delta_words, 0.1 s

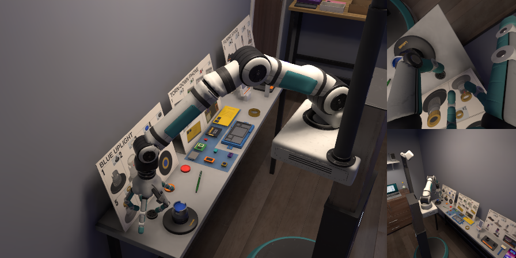R -161 1047 1000, -4 100 -2, -92 -3 39, 56, tips 0 -36 137, 113 -36 129, 21 29 137, -21 29 137, -111 -36 131. Base. Camera 1166, 0 58 81, 100 0 0

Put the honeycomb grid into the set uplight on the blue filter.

R left 6 down 8 near 14 tipnear 2 ccw 8 close 1t500501500i500500501m501500499r500499500l498500498 B500500500
